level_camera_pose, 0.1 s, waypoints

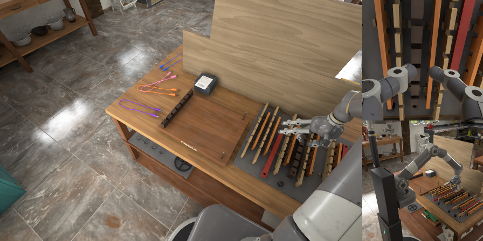R 602 746 423, -5 100 3, -84 -6 54, 18, tips 0 -22 176, 30 125 157, 0 20 178, -30 124 157. Base. Camera 872, 0 81 59, 100 0 0
R651686356495600503416494554018t500500500i500500500m500500500r500500500 B500500500

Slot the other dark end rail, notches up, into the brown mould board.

R653695355496600503416494554018r500501500 B501500500
